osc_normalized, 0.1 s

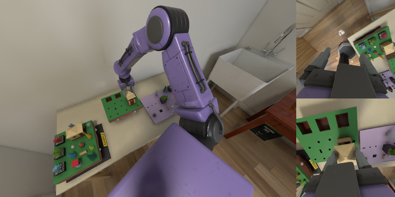R 524 -282 179, -1 0 -100, -26 -97 0, 57. L 400 390 341, 0 0 -100, 50 -87 0, 94. Base. Head -45 53. Camera 103 -52 718, 42 -43 -80, -71 -70 0

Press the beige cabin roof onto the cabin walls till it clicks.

[-0.001, -0.002, -0.003, -0.003, -0.017, -0.010, 0.01, 0.000, 0.000, 0.000, 0.000, 0.000, 0.000, -1.00, 0.000, 0.000, 0.000, 0.000, 0.000]
